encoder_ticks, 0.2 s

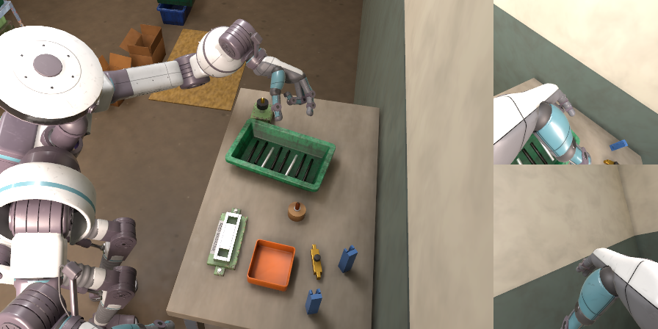R joints 22 53 83 144 56 -95 76, 404 -606 328, 85 4 -53, 27 -90 35, 119, tips 21 -14 152, 30 130 154, 6 130 155. L joints 100 33 -33 116 60 -87 100, 754 14 263, 9 -82 -57, -94 -25 22, 56, tips 22 -3 155, 22 -104 153, 9 -54 93. Torso joints 286. Base. Camera 488 -842 1122, 10 62 -78, 99 -15 0
2295,2650,2996,3684,2681,964,2914,119,21,-14,152,30,130,154,6,130,155,3190,2424,1667,3370,2735,1058,3187,56,22,-3,155,22,-104,153,9,-54,93,286,0,0,2048

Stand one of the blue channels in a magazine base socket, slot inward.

2296,2649,2996,3684,2682,964,2914,119,21,-14,152,30,130,154,6,130,155,3209,2405,1634,3347,2728,1078,3090,49,22,-6,153,24,-94,138,8,-55,94,286,0,0,2048
